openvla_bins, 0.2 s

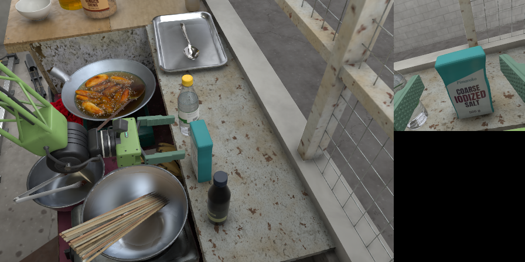R -54 13 803, 96 -10 27, 25 73 -64, 104. Base. Camera 774, -1 -66 -75

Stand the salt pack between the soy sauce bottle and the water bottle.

112 116 108 128 128 128 255 128 128 128
